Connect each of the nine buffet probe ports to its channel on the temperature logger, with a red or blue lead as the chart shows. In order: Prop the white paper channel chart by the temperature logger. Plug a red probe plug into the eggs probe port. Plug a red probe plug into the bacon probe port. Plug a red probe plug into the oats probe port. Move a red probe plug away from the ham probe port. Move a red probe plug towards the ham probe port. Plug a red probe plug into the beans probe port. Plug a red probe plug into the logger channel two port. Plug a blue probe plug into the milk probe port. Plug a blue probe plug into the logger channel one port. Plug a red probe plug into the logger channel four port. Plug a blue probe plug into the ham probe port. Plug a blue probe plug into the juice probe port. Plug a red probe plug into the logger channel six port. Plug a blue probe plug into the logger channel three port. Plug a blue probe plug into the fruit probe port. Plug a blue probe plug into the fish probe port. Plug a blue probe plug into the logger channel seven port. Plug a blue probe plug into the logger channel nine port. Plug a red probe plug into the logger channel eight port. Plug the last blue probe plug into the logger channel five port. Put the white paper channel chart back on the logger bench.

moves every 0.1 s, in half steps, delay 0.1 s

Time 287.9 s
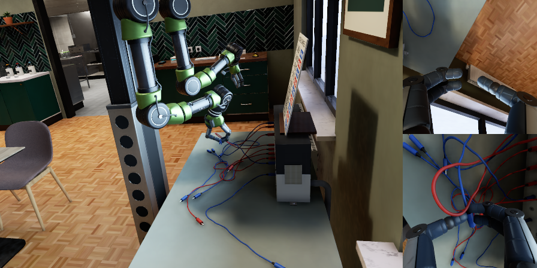C521 R505637570524597504594478475004t500488626i512506630m488512630e439577512 L542601689515599502473502596024t500521630i512480630m488480630e471577626

R487474353487404460500
R511482361478404464500
R541492377470404474500
R572500399461404482500
R608508430454408496500
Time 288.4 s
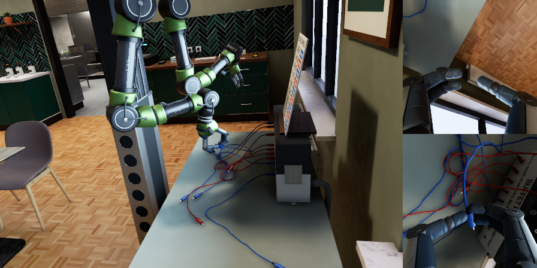C521 R504632543542589520580454538004t500488625i512506630m488512630e417572503 L542601689516599502473502596024t500521630i512480630m488480630e471577626

R637512462449414509500
R655516499449424521500
R656520524453436528500
R626544532465454526500
R582572528478472519500
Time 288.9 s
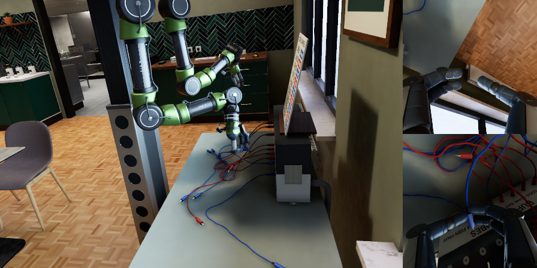C521 R533635536524597510542480588004t500488625i512506630m488512630e449577517 L542601689515599502473502596024t500521630i512480630m488480630e471577626

R542596516488486511500
R519602504
R518590496
R525572493
R533554491
